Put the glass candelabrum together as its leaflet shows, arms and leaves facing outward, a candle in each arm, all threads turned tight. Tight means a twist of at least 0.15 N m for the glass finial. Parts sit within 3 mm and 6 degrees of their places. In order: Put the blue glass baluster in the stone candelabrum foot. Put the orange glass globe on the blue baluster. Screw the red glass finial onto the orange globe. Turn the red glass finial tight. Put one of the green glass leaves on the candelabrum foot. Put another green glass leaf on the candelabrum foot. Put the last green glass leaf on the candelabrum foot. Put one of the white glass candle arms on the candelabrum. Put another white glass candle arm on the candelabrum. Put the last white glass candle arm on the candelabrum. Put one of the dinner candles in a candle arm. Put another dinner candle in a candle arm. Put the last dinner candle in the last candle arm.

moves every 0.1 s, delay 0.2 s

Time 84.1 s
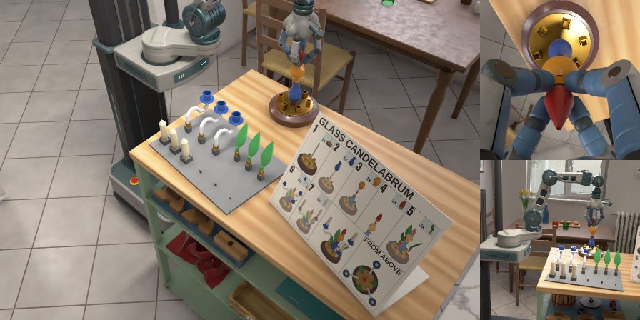C546 R543705556500600500408500539020t500479655i519500656m500518655r481500655e486638600

Rt500506498i484500492m500487494r516500492
Rt500502499i494500497m500496498r506500497
Rt500499500i501500500m500501500r499500500
Rt500497500i503500500m500503500r497500500
Rt500497500i503500500m500503500r497500500
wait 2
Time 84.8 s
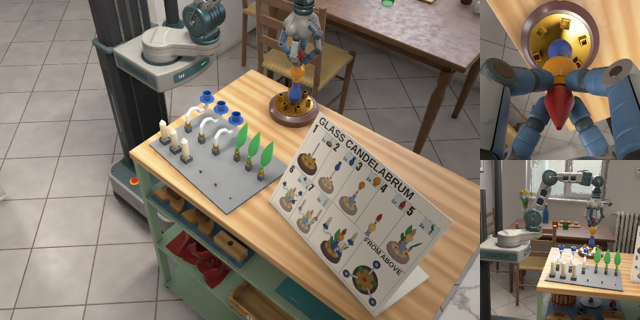C546 R543705556500600500408500539024t500478656i521500656m500521656r479500656e486638600

hold
R500500500500498500500t500499501i503500501m500503501r497500501
R500500500500486500500t500497501i504500501m500504501r496500501
R500500500500471500500m500505501r496500501
R500500500500457500500t500497501i503500501m500504501r497500501
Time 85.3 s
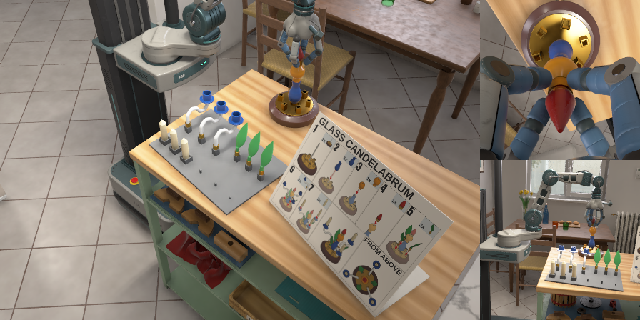C546 R544706556500600500407500536029t500475656i524500656m500523656r476500656e486638600

R499500500500447500500r498500501
R499500500500442500500
R500500500500442500500
R500500500500442500500
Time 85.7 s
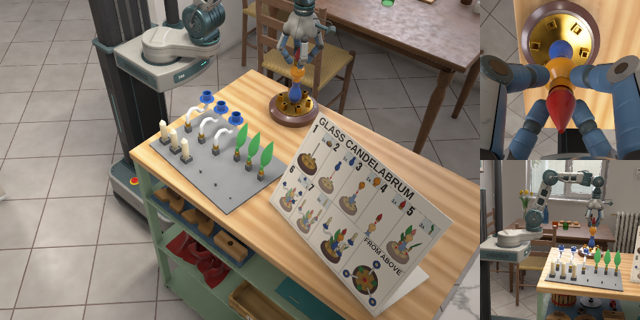C546 R544706556500600500402500482036t500472657i527500657m500527657r473500657e485638599

R500500500500442500500i501500500
R500499500500442500500
R500499499500442500500e498499495
R500500499500441500500
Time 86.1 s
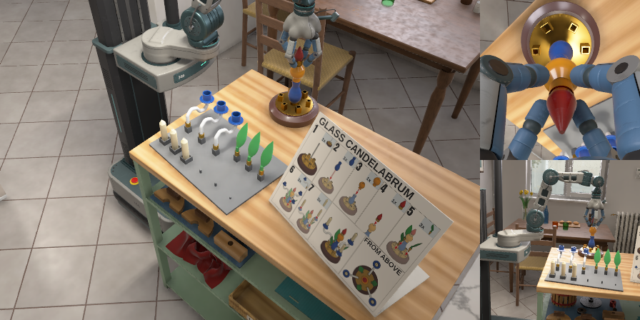C546 R544706556500600500459500409037t500472657i528500657m500528657r472500657e483637595

R500500500500441500500
R500500500500442500500
R499500500501442500500
R500500500500442501500
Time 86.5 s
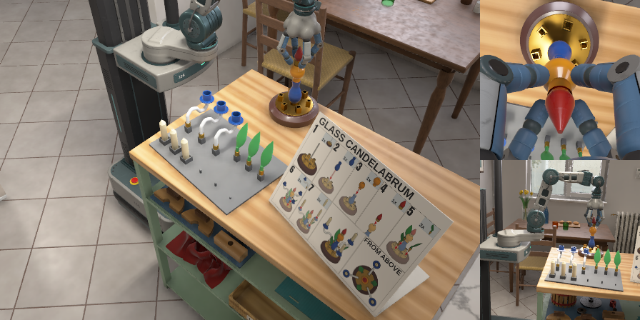C546 R544705556500600500533500405037t500472657i528500657m500528657r472500657e482637594

R500500500500442500500
R500500500500442500500
R499500500500442500500
R500500500500442500500
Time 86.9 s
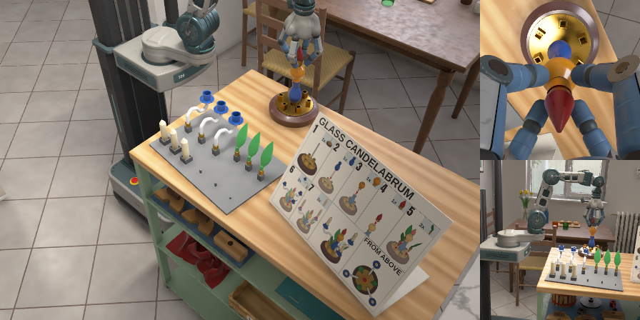C546 R544705556500600500593500462037t500472657i528500657m500528657r472500657e480637590

R500500500500442500500
R500499499500442500500
R500499500500442500500
R500500500500442500500
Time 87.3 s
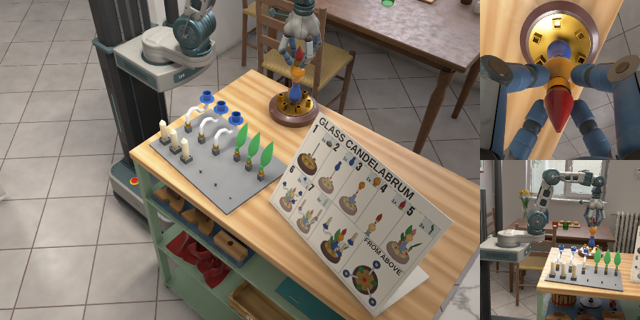C546 R544705556500600500589500545037t500472657i528500657m500528657r472500657e478637587

R500500500500442500500
R499500500500442500500
R499500500500442500500
R500499500500441500500
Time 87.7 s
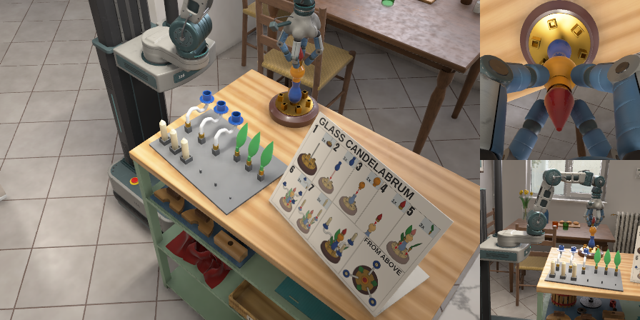C546 R544705556500600500525500597037t500472657i528500657m500528657r472500657e477637583

R501499500500443500500
R500500500500451500500
R500500500500462499500
R500500500500479499500
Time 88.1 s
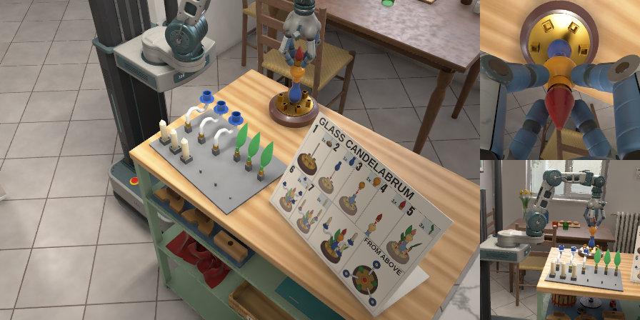C546 R544705556500600500444500583037t500472657i528500657m500528657r472500657e476638581

R500500500500493500500
hold
R500500500
hold
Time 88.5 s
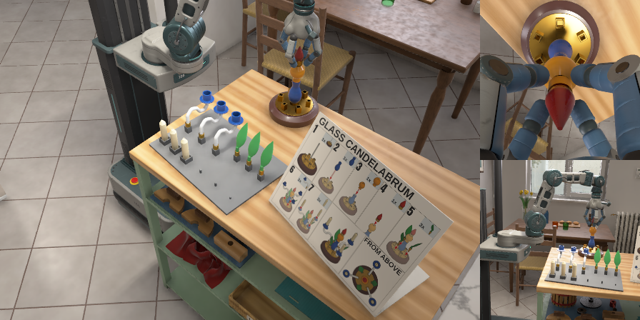C546 R544705556500600500418500557037t500472657i528500657m500528657r472500657e475638580

Rt500505500i496500500m500496500r505500500
hold
Rt500505500i496500500r505500500
Rt500504500i496500500m500496500r505500500
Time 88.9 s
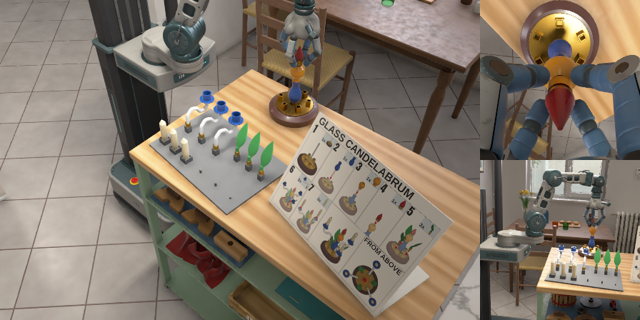C546 R544705556500600500418500558034t500474657i527500657m500526657r474500657e475638580

Rt500503500i496500500m500496500r503500500
Rt500503499i496500499m500497499r504500499
Rt500507497i490500496m500491496r510500495
Rt500512494i483500491m500483491r518500490
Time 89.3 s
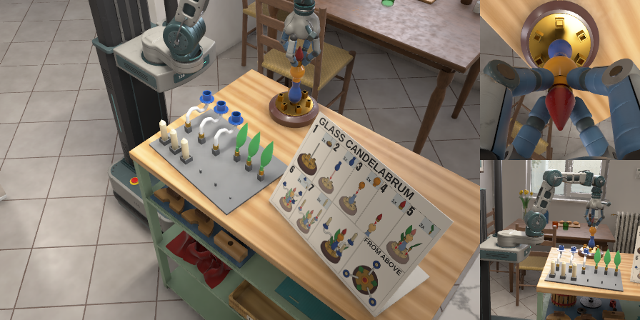C546 R544705556500600500418500558025t500478658i523500657m500522657r479500658e475638580

R500500500500507500500t500514493i480500489m500481490r521500489
R500499500500521500500t500513493
R500499500500536500500r519500490
R499499500500549500500
R499499500500556500500t500512494
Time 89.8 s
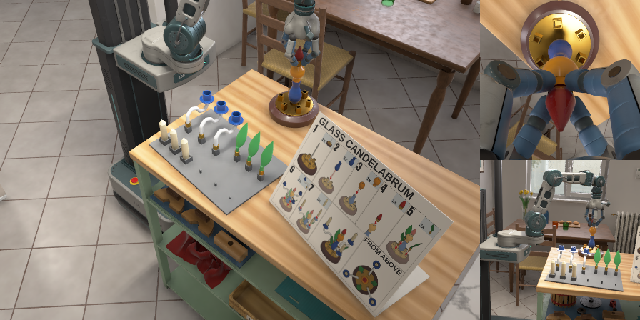C546 R544705556500600500432500573020t500480656i520500656m500519656r481500656e476638580

R499499500500558500500
R499499500500558500500
R499499501500559500500
R499499501500559500500
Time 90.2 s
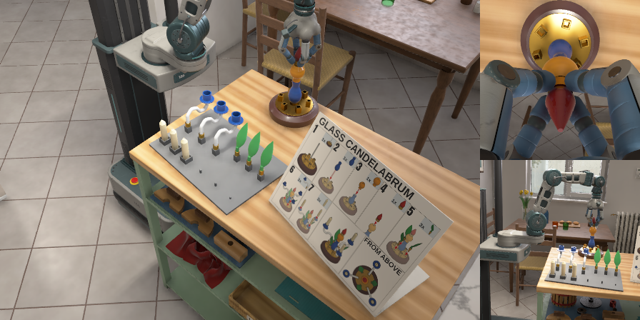C546 R544705556500600500506500600020t500480656i520500656m500519656r481500656e476637583

R499499501500558501500
R500499501500558501500
R500499501500558500500
R499499501500558500500
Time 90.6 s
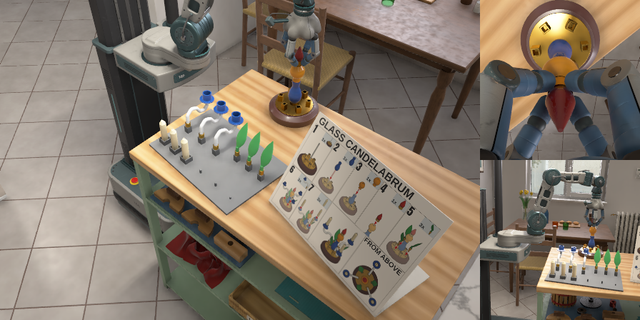C546 R544705556500600500579500561020t500480656i520500656m500519656r481500656e478637586

R500499501500558500500
R500499501500559500500e506500511
R500499501500559500500
R500499501500558500500
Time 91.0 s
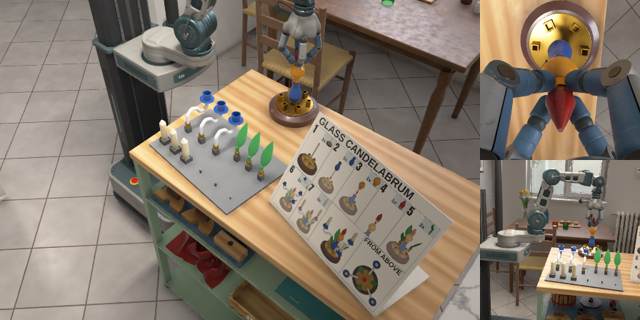C546 R544706556500600500600500491020t500480656i520500656m500519656r481500656e479637588

R500499501500558500500
R500499501500558500500
R500499501500558500500
R500499501500558500500
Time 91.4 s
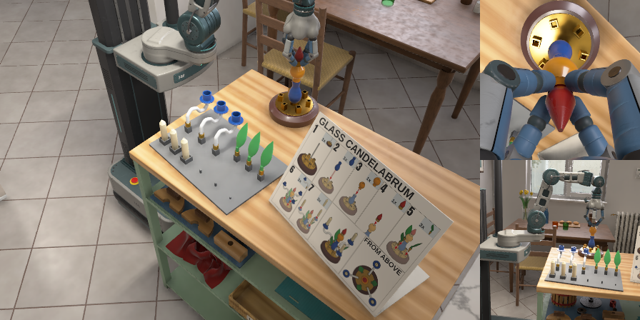C546 R543706556500600500558500419020t500480656i520500656m500519656r481500656e481637592

R501499501500558500500
R501499501500558500500
R501499501500559500500
R500499500500559500500
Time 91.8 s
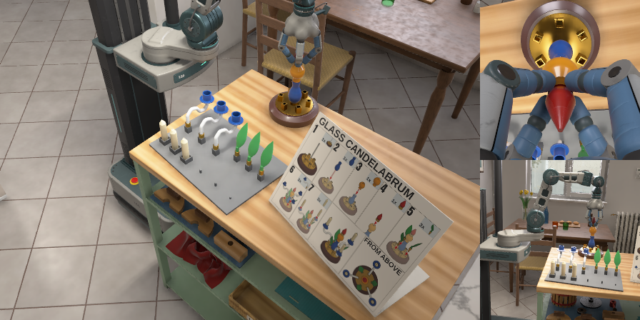C546 R543706556500600500477500403020t500480656i520500656m500520656r481500656e483637595

R500499500500558500500
R500499500499558500500
R500499500499558500500
R500499500500553500500
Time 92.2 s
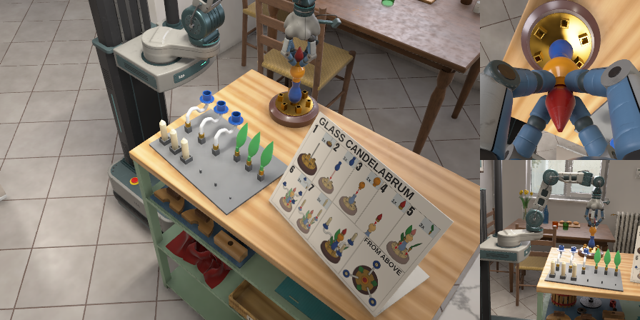C546 R543706556500600501411500454020t500480656i520500656m500519656r481500656e485638598

R500499500500544500500
R500499500500530500500
R500499500500514500500
hold
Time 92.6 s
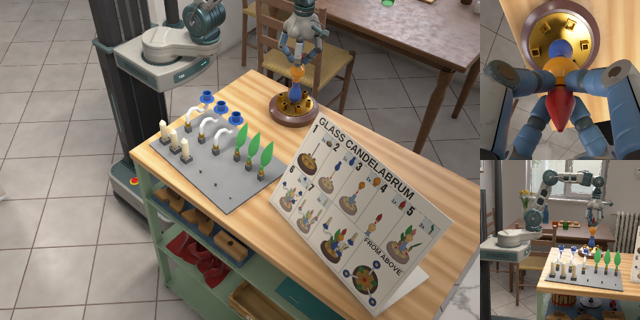C546 R544706556500600500406500533020t500480656i520500656m500519656r481500656e486638600

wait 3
Rt500506497i491500495m500491495r510500495
Rt500499500i501500500m500499500r501500500
Rt500498500i502500500m500502500r498500500
R500499500t500496500i503500500m500504500r496500500
hold
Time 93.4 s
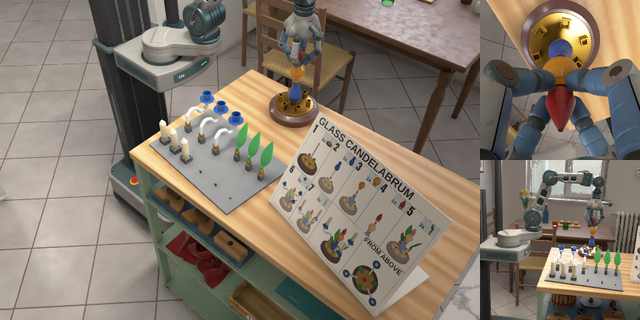C546 R544706556500600501408500539023t500479657i522500656m500520656r480500657e486639600

Rt500498500i502500500
Rt500498500r497500500
Rt500498501i502500501m500502501r497500501
R500500500500493500500i502500501m500502501r497500501
R500500500500479500500i502500501m500503501
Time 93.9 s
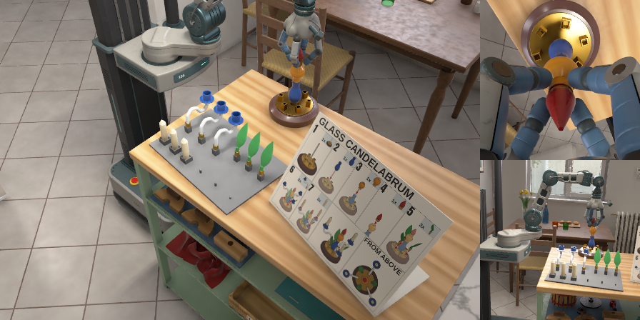C546 R544705556500600501408500539029t500476656i524500656m500524656r477500657e486638600

R499500500500464500500t500499500m500502501
R499500500500451500500r499500500
R500500500500444499500
R500500500500442499500i501500500
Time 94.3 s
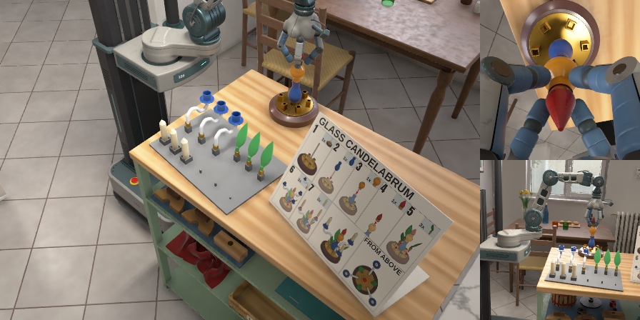C546 R544705556500600500401500511033t500474657i526500657m500526657r474500657e486638599

R500500500500442500500
R500499500500442500500
R500500500500442500500
R499500499500441500500
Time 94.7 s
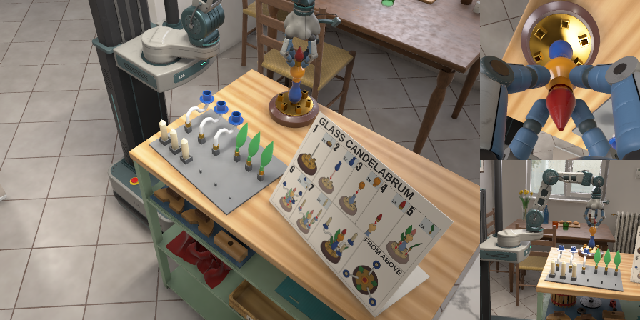C546 R544705556500600500425500434035t500473657i527500657m500527657r473500657e484638597

R500500500500441500500
R500500500500442500500
R500500500500442500500
R500500500501442500500
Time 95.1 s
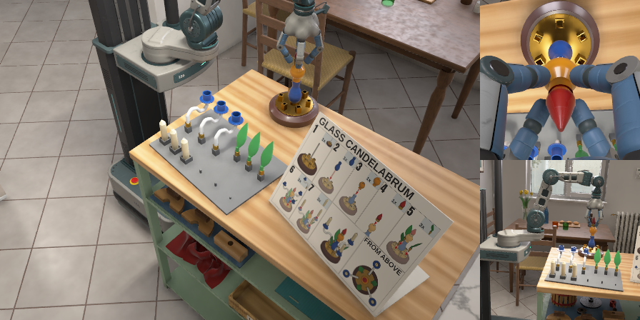C546 R544705556500600500501500400035t500473657i527500657m500527657r473500657e482637595

R500500500501442500500
R500500499500442500500
R500500500500442500500
R500500500500442500500
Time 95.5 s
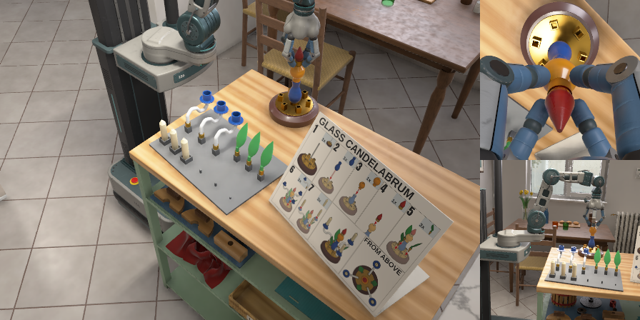C546 R544705556500600500582500443035t500473657i527500657m500527657r473500657e480637590

R500500500500442500500
R499500500500442500500
R499500500500442500500
R500500499500442500500
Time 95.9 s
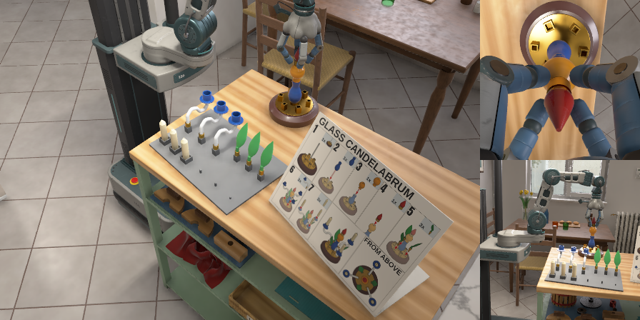C546 R544705556500600500597500525035t500473657i527500657m500527657r473500657e478637587

R500499499500442500500
R500499500500441500500
R500500501500441500500
R500500500500442500500
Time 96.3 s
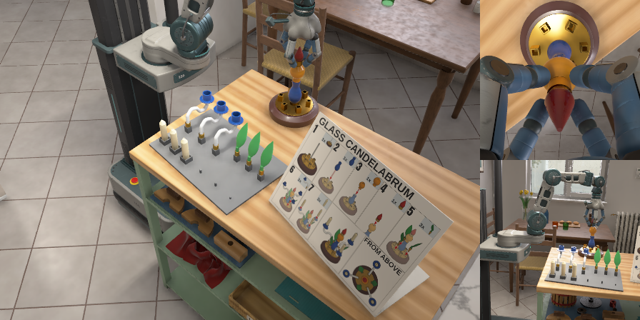C546 R544705556500600500554500584035t500473657i527500657m500527657r473500657e477637584

R500500500500442499500
R500500500500442499500
R500500500500447500500
R500500500500456500500
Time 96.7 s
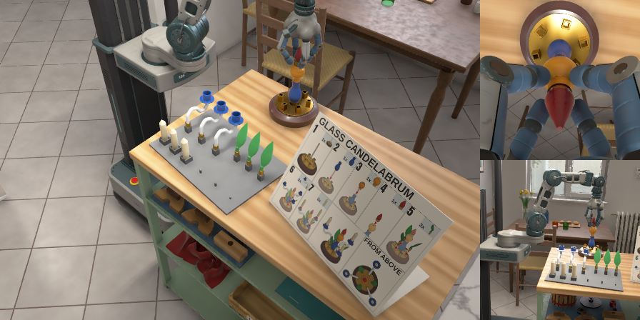C546 R544705556500600500462500592035t500473657i527500657m500527657r473500657e475638581

R500500500500470500500
R499500499500486500500
R500500500
R500500500
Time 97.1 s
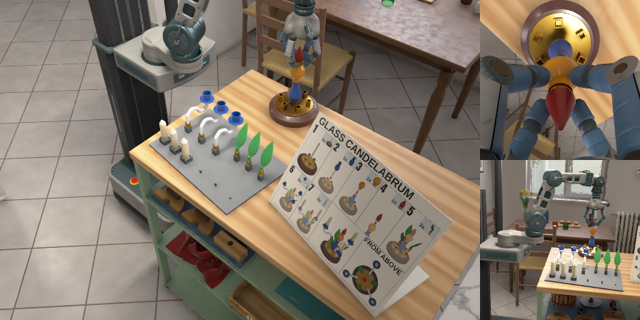C546 R544705556500600500418500558035t500473657i527500657m500527657r473500657e475638579

hold
Rt500504500i495500500m500495500r505500500
hold
Rt500504500m500495500
Rt500501500i499500500m500499500r501500500
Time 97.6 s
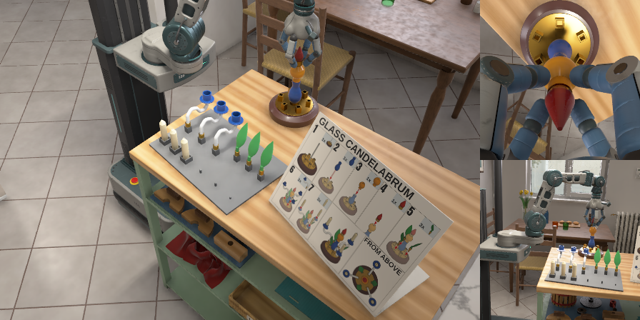C546 R543705556500600500418500557031t500475657i525500657m500525658r475500657e475638579

Rt500504498i493500497m500493497r507500497
Rt500502500i498500500m500498500r502500500
Rt500505498i492500497m500492497r508500497
Rt500509496i485500493m500485493r515500493
R500500500500503500500t500513493i478500488m500479488r521500488
R500500500500514500500
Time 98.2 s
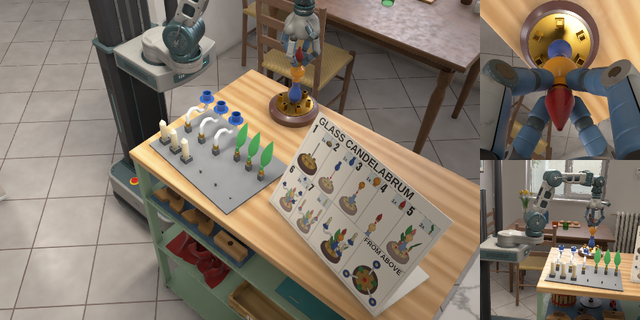C546 R543705556500600500418500557023t500478657i521500657m500520657r479500657e475638579

R500499500500529500500i480500489r520500489
R500499500500543500500
R500499500500553500500
R500499500500557500500
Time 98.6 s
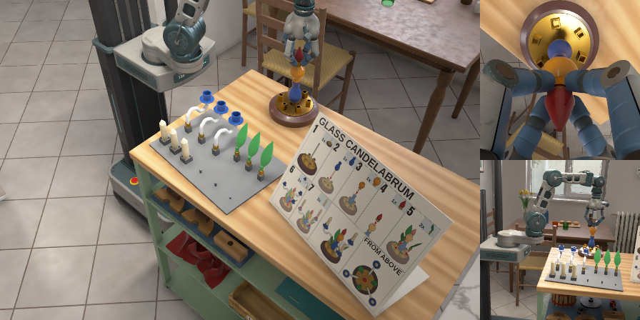C546 R543706556500600500432500573020t500480656i520500656m500519656r481500656e475638580

R500499500500558500500e504498510
R500499500500559500500
R500499500500559500500
R499499500500558500500
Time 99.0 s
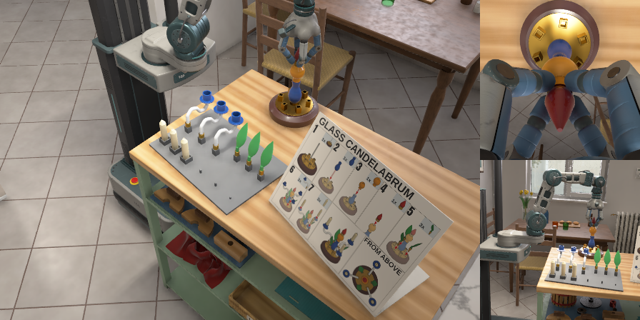C546 R544706556500600500505500600020t500480656i520500656m500519656r481500656e476638583

R499499500500558501500
R499499500500559501500
R499499501500559500500
R499499501500558500500
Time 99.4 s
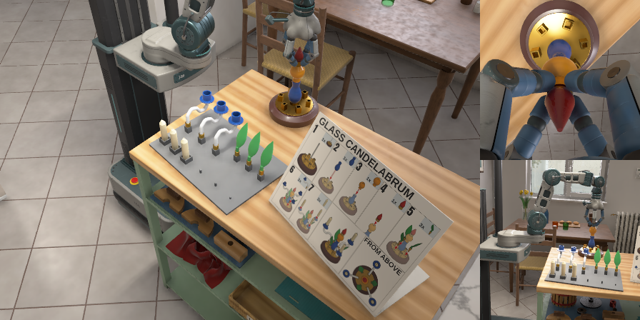C546 R544706556500600500585500552020t500480656i520500656m500519656r481500656e478637587

R499499501500558500500
R500499501500558501500
R500499501500558500500
R500499501500558500500
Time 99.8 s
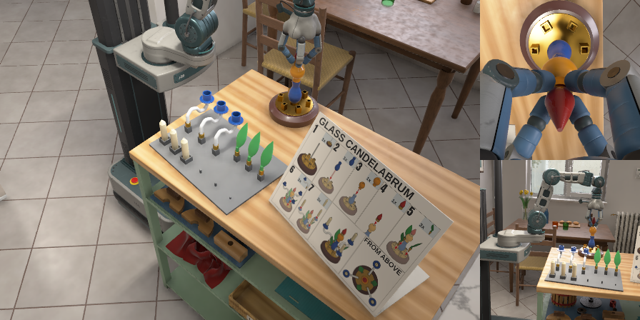C546 R544706556500600500598500480020t500480656i520500656m500519656r481500656e479637589

R500499501500558500500
R500499501500558500500
R500499501500558500500
R500499501500558500500
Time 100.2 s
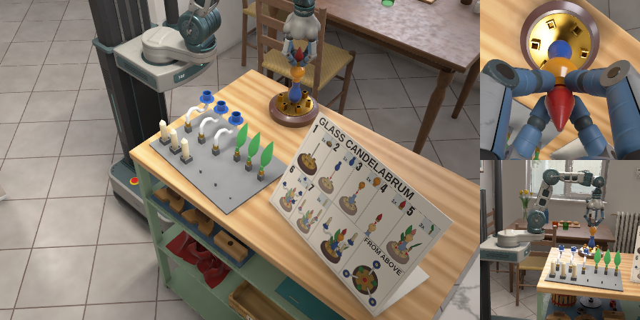C546 R544706556500600500549500413020t500480656i520500656m500519656r481500656e481637593

R500499501500558500500
R500499501500558500500
R500499501500559500500
R501499501500559500500
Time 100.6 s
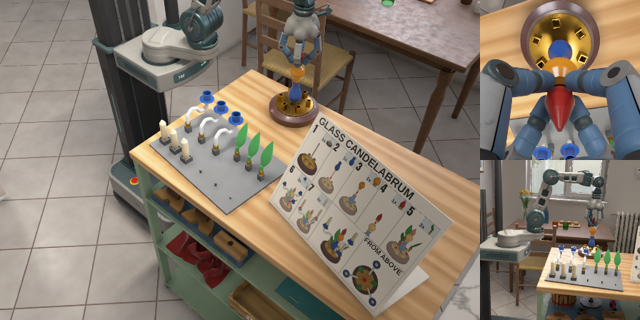C546 R543706556500600500467500406020t500480656i520500656m500519656r481500656e483637596

R501499501500558500500
R501499501500558500500
R501499501500556500500
R501499501499549500500
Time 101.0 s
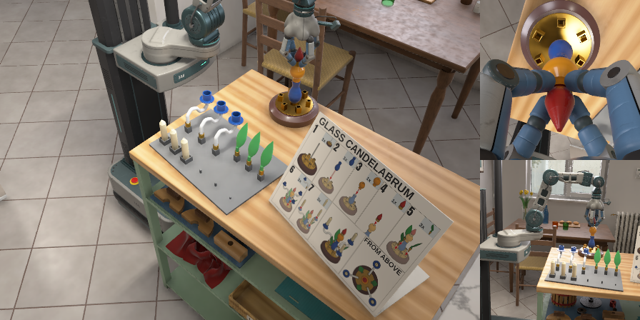C546 R543706556500600501407500463020t500480656i520500656m500519656r481500656e485638598

R501499500499538500500
R500499500500521500500
R500499500500507500500
R500499500500501500500
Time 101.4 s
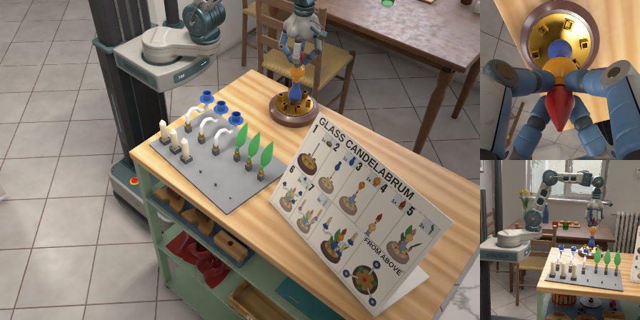C546 R543706556500600500406500533020t500480656i520500656m500519656r481500656e486638600

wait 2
Rt500506498i489500495m500490495r510500495
Rt500499500i501500500m500499500r501500500
Rt500498500i502500500m500502500r498500500
Rt500497500i503500500m500503500r497500500
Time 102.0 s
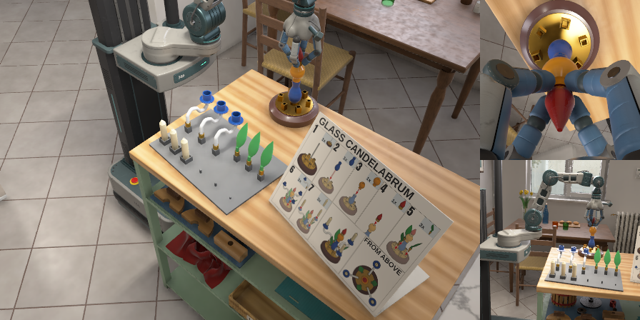C546 R543706556500600500408500539021t500479656i521500657m500520656r480500656e486638600

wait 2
R500500500i502500500m500503500r497500500
Rt500498500i503500500m500503500r497500500
R500500500500492500500t500498501m500504501r496500501
R500500500500479500500t500497501i502500501
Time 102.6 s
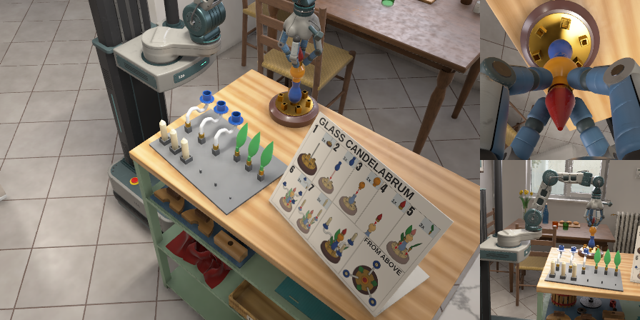C546 R544706556500600500408500539028t500476656i524500657m500523657r477500657e486638600

R500500500500464500500
R500500500500451500500
R500500500500444500500
R500500500500442500500
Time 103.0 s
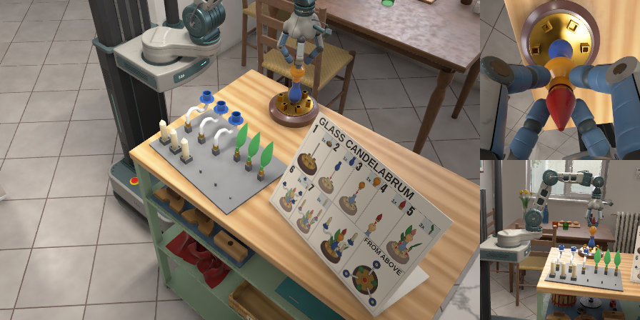C546 R544706556500600500400500502034t500473657i526500657m500526657r474500657e486638600

R500499500500442500500
R499499500501442500500
R499500500501442500500
R500500499500442500500
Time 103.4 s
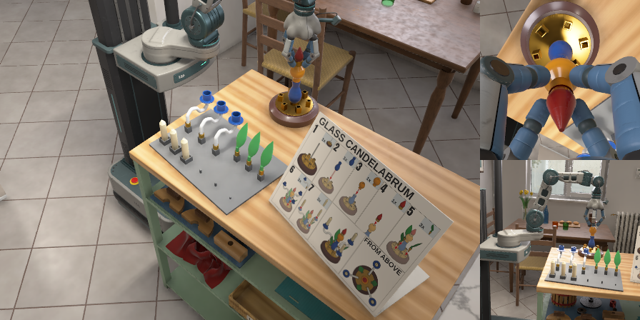C546 R544706556500600500432500426034t500473657i527500658m500526657r474500657e484638597

R500500500500442500500
R500500500501441500500
R500500500501441500500e497499495
R500500499500442500500
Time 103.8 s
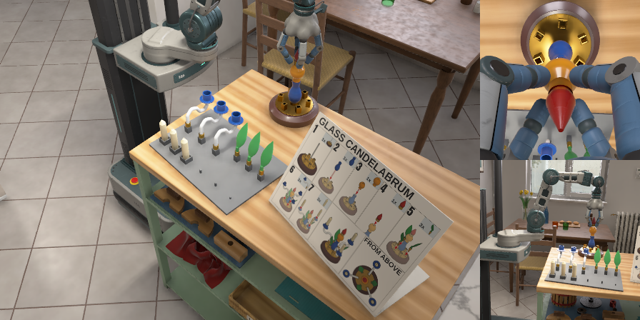C546 R544706556500600500511500401034t500473657i527500658m500526657r474500657e482637594

R500500500500442500500
R500500500500442500500
R500500500500442500500
R500500500500442500500
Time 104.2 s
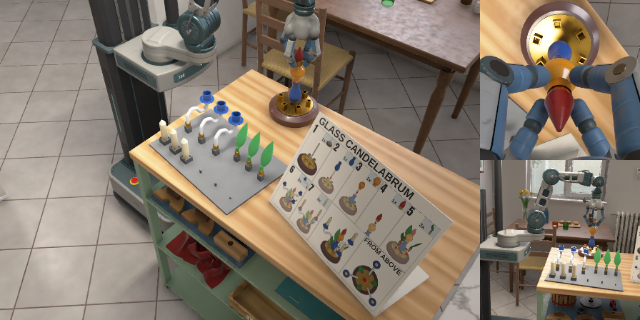C546 R544706556500600500583500444034t500473657i527500658m500526657r474500657e481637592

R500500500500442500500
R500500499501442500500
R500500500500442500500
R500500500500442500500
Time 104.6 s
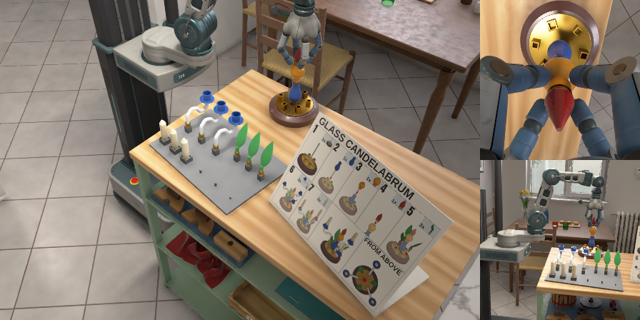C546 R544706556500600500597500525034t500473657i527500658m500526657r474500657e479637588

R499500500500442500500
R499500500500442500500
R500499500500442500500
R500499500500441500500
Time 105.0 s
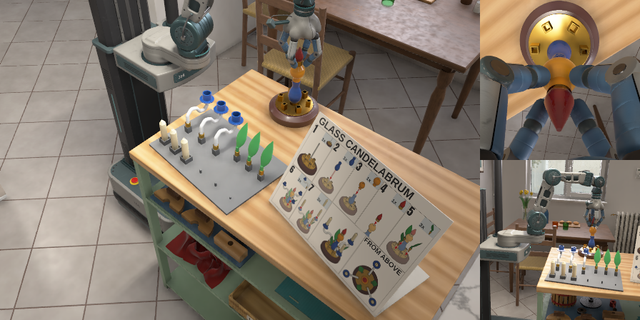C546 R543706556500600500545500589034t500473657i527500658m500526657r474500657e477637585

R500500500500441500500
R500500500500442500500
R500500500500447500500
R500500500501456500500
